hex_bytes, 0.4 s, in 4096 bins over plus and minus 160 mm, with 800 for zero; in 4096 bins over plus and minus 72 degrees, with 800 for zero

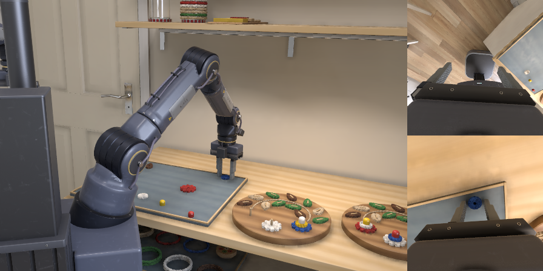R 91 556 1387, 0 100 0, 84 0 -54, 42. L -592 291 1271, 0 100 0, 97 0 23, 110. Base. Camera 582, 0 28 96, 100 -2 0

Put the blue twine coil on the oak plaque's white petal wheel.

8068068168007FB7FFC1F800800800800800800000800800800
